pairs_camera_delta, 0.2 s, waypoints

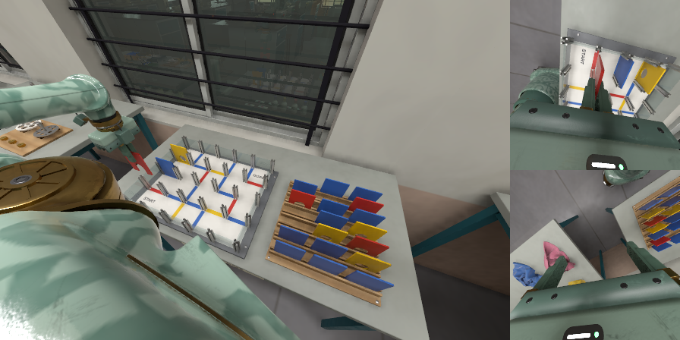R 529 158 33, 0 68 74, -76 -48 44, 110. L -402 -41 574, 0 68 74, 36 -69 63, 3. Base. Head 41 48. Camera 592, 0 -67 -74

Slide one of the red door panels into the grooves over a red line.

R: position x=+0 y=+0 z=+0 rotation rx=+0.1 ry=+0.1 rz=-0.1 | L: position x=+0 y=+15 z=+15 rotation rx=+0.2 ry=+0.5 rz=+0.3 grip=-3 | base forward=+0 left=+0 turn_left=+0.0
